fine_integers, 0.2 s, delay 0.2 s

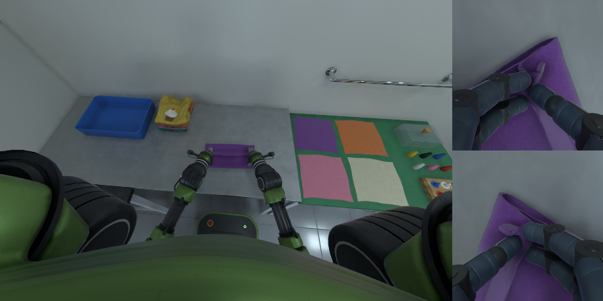R 472 -101 43, 61 5 -79, -66 -52 -54, 0, tips 0 -13 146, 12 4 146, -12 4 146. L 455 134 44, 61 4 -79, 71 -45 53, 0, tips 0 11 146, 12 -6 146, -12 -5 146. Base. Head 5 62. Camera 95 6 784, 47 4 -88, 9 -100 0
47180,-10063,4301,-23439,12924,-7621,29,0,-1332,14591,1151,430,14613,-1152,384,14569,45535,13431,4363,23025,14325,8233,0,0,1064,14634,1152,-591,14628,-1152,-532,14616,0,0,0,888,10828

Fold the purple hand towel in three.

47102,-10067,4272,-23908,13172,-6981,3639,0,-2776,14583,1151,2722,14680,-1151,2668,14652,45360,13508,4254,23530,14591,7581,3598,0,2766,14464,1151,-2669,14630,-1152,-2617,14616,3,-22,-4,893,10829
